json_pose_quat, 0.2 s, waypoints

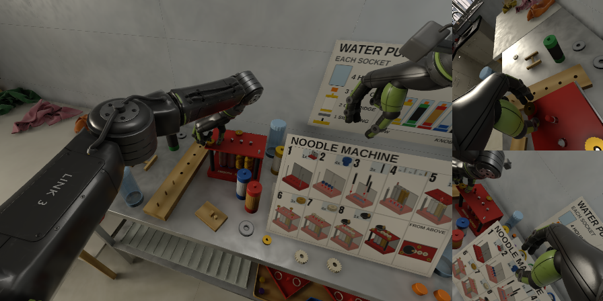R 423 -260 1181, 0 0 -100, 98 18 0, 34, tips 15 22 125, 24 72 126, 7 71 125, -10 40 66, -22 39 59. L 588 59 990, 0 -1 -100, -12 -99 1, 33, tips 15 -23 124, 24 -71 125, 6 -70 126, -10 -40 66, -22 -39 60. Base. Head 1 43. Camera 106 -1 1404, 73 2 -69, 2 -100 0
{"right": {"position": [0.423, -0.260, 1.181], "rotation": [0.000, 0.642, 0.767, -0.001], "gripper": 0.034, "thumb": [0.015, 0.022, 0.125], "index": [0.024, 0.072, 0.126], "middle": [0.007, 0.071, 0.125], "ring": [-0.010, 0.040, 0.066], "little": [-0.022, 0.039, 0.059]}, "left": {"position": [0.588, 0.059, 0.990], "rotation": [0.003, 0.998, -0.060, 0.001], "gripper": 0.033, "thumb": [0.015, -0.023, 0.124], "index": [0.024, -0.071, 0.125], "middle": [0.006, -0.070, 0.126], "ring": [-0.010, -0.040, 0.066], "little": [-0.022, -0.039, 0.060]}, "base": [0.000, 0.000, 0.000], "head": [0.019, 0.755]}

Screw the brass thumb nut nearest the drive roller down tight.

{"right": {"rotation": [0.001, 0.642, 0.767, -0.001], "middle": [0.006, 0.072, 0.125], "little": [-0.021, 0.039, 0.060]}, "left": {"position": [0.588, 0.060, 0.990], "rotation": [0.002, 0.998, -0.069, 0.000], "gripper": 0.015, "thumb": [0.015, -0.033, 0.124], "index": [0.024, -0.061, 0.125], "middle": [0.006, -0.065, 0.126], "ring": [-0.010, -0.040, 0.067]}}
